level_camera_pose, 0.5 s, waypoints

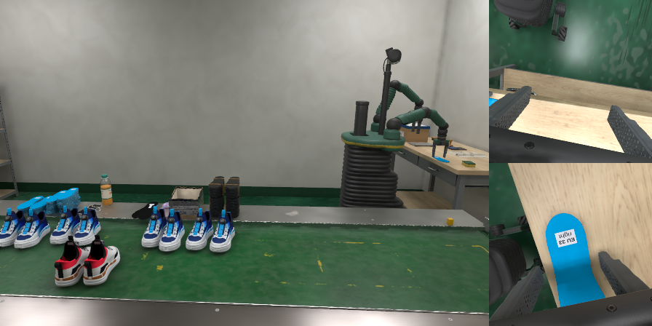R 1684 634 2723, 0 100 0, 100 0 -10, 80. L 1574 456 2948, 0 100 0, 12 0 99, 110. Base. Camera 1560, 0 25 97, 100 0 0
R921659931500600500600500490080 L893614987500600500512500599110 B500500500

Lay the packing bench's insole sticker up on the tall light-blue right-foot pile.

R921659930500600500600500491080
